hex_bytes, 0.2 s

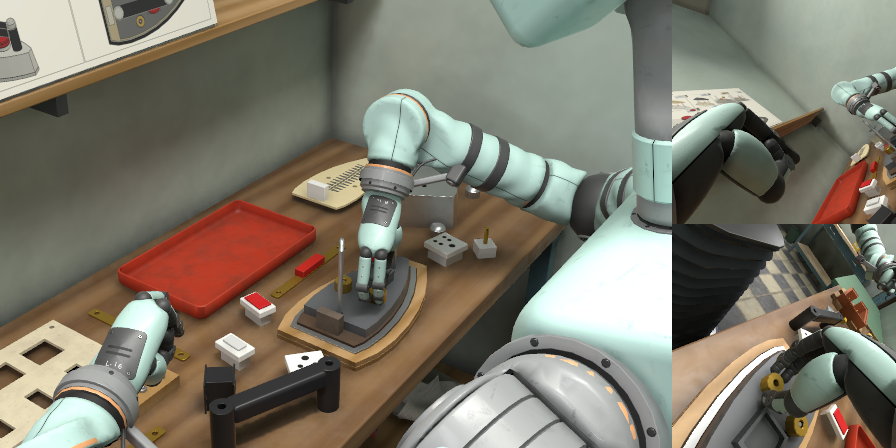R 65 600 916, 0 100 0, -35 0 -94, 18, tips 12 23 104, 20 53 105, 5 53 105. L -133 484 665, 18 53 83, -12 85 -51, 0, tips 18 -37 67, 15 -39 104, 5 -37 62. Base. Camera 650, 1 49 87, 100 -3 0

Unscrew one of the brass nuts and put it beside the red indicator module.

7F48058077F98035B2F6080B8617E97FE80E7F580080C7F4800800800800800800FFF800800800800800800800800800800800800
